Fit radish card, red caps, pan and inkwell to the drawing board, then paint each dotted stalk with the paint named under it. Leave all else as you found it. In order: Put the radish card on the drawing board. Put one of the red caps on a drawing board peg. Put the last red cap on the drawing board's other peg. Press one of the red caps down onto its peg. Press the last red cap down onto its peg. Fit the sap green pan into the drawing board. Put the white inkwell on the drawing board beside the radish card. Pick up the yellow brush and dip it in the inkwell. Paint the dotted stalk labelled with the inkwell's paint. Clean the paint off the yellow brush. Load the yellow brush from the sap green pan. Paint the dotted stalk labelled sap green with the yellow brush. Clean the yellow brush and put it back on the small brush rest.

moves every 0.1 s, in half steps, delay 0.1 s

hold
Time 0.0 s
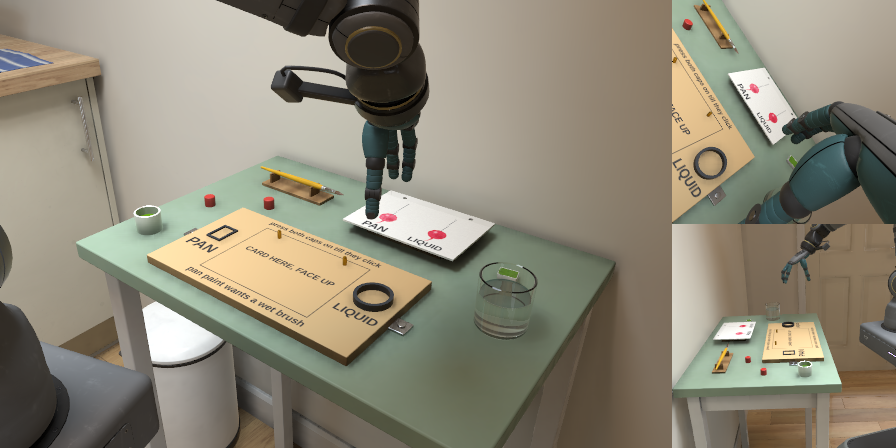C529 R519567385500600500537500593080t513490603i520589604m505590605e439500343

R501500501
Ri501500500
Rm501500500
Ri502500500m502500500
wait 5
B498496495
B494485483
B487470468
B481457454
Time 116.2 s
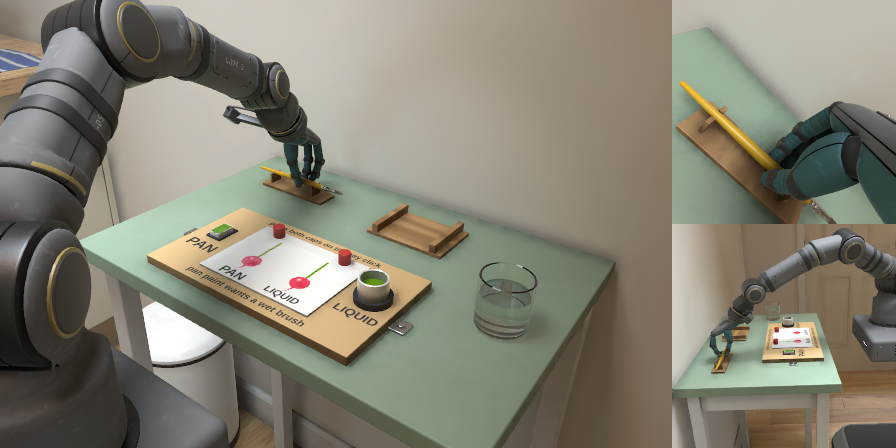C529 R492608483497600501561500579010t513531605i518553606m504553606e450533392

Ri501503500m501503500
Ri502501500m501501500
Rm501498500
hold
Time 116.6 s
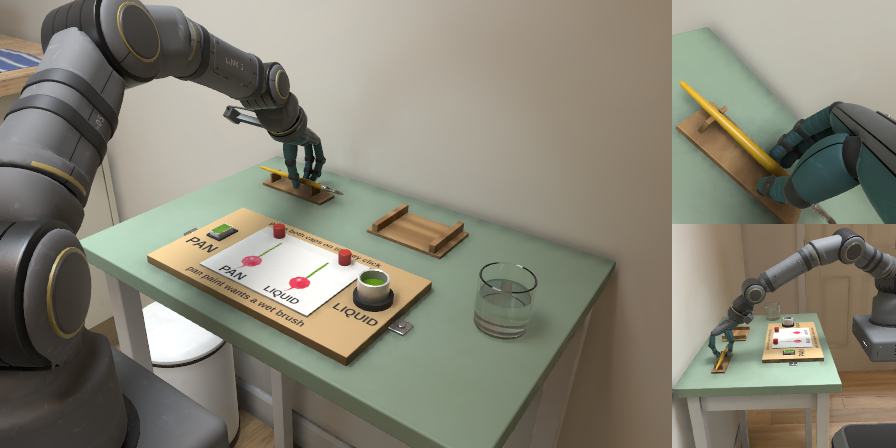C529 R492608483497600501561500579020t513524605i519556606m504557605e450533392

Ri501500500m501499500
R503492499
R503482499
R502466496
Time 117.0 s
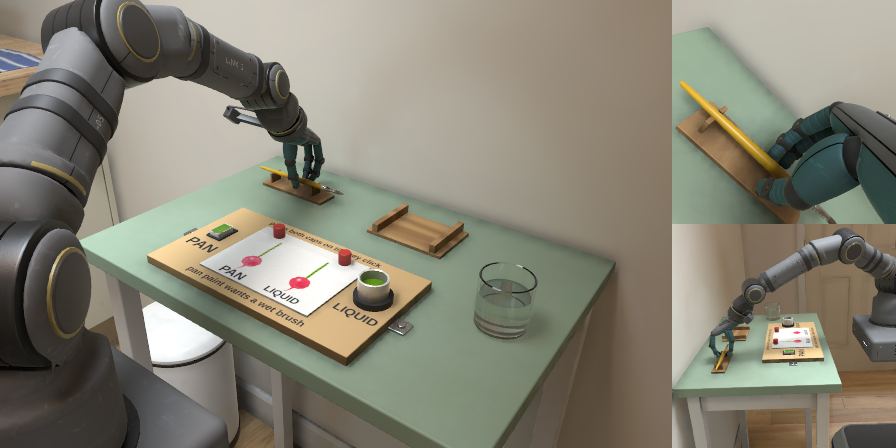C529 R492607483497600501561500579020t513523605i520556606m505555605e450532392

R499450490
R493434480
R489420466
R485408453
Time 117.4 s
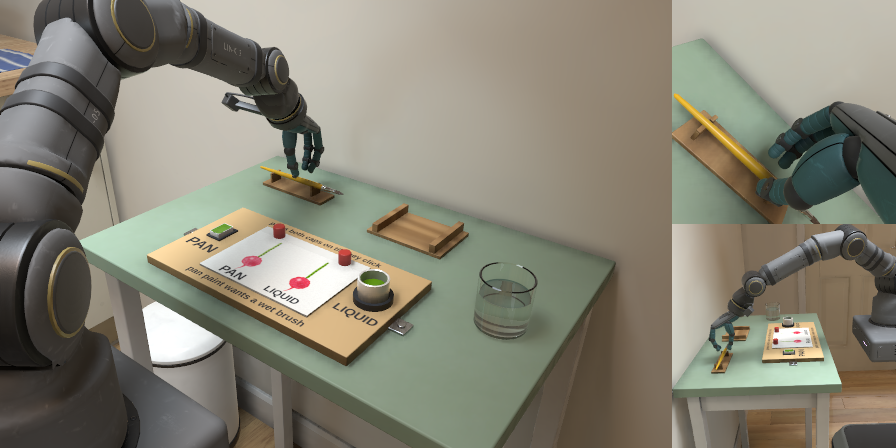C529 R491599481498600502561500579020t513523605i520556606m506555605e449527389

R482400442
R481402439
R484414446
R488438459
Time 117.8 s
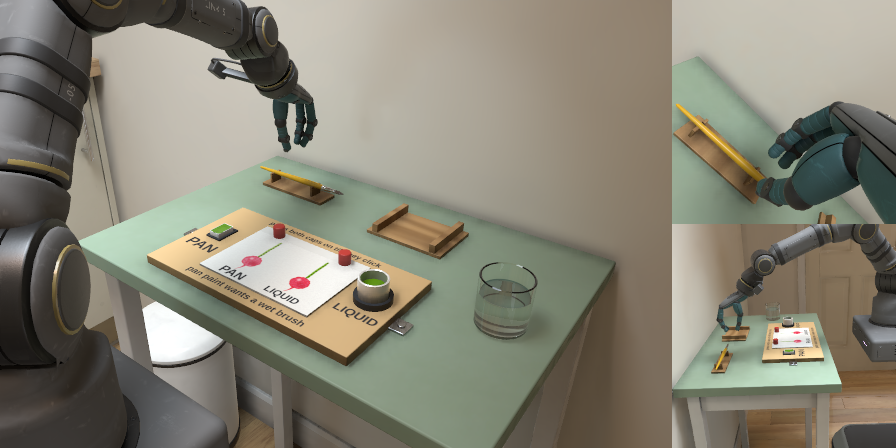C529 R488582472498600502561500579020t513523605i520556606m506555605e446515378

R495464477
hold
hold
hold
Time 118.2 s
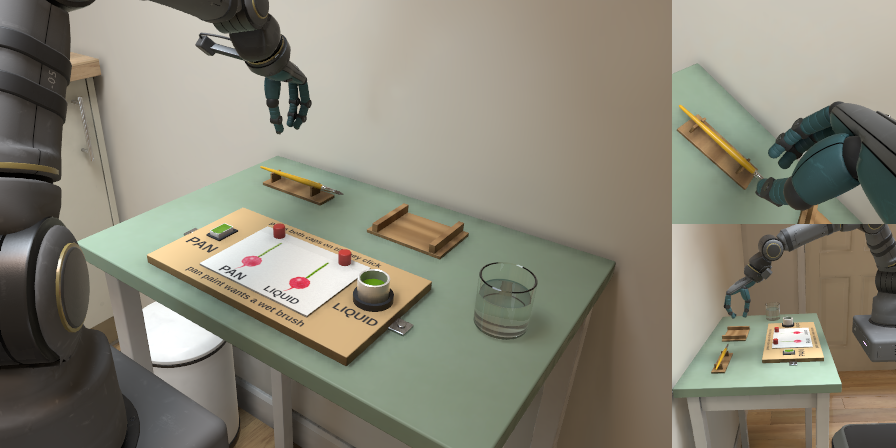C529 R487578469497600502561500579020t513523605i520556606m506555605e445512375

hold
hold
hold
hold
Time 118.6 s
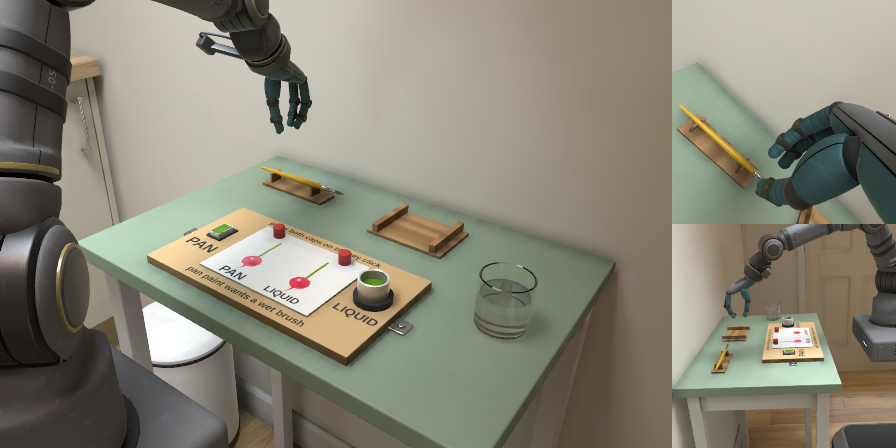C529 R487578469497600501561500579020t513523605i520556606m506555605e445512375

hold
hold
hold
hold
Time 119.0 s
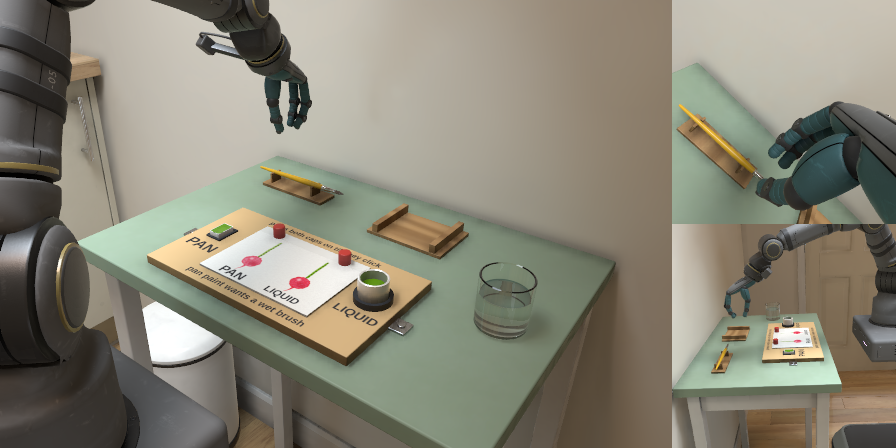C529 R487578469497600501561500579020t513523605i520556606m506555605e445512375

hold
hold
hold
hold
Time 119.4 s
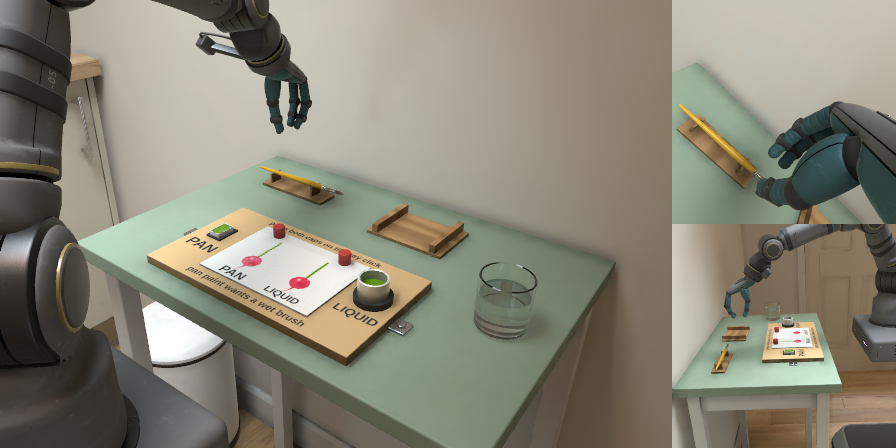C529 R487578469497600502561500579020t513523605i520556606m506555605e445512375

hold
hold
hold
hold
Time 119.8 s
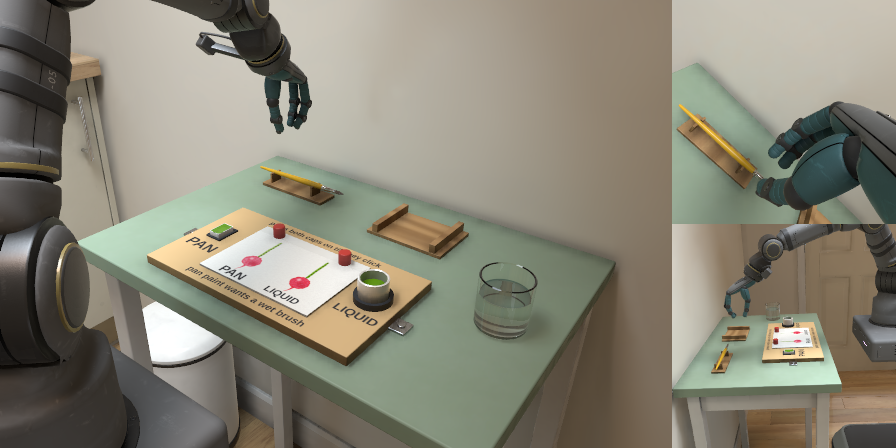C529 R487578469497600502561500579020t513523605i520556606m506555605e445512375

done
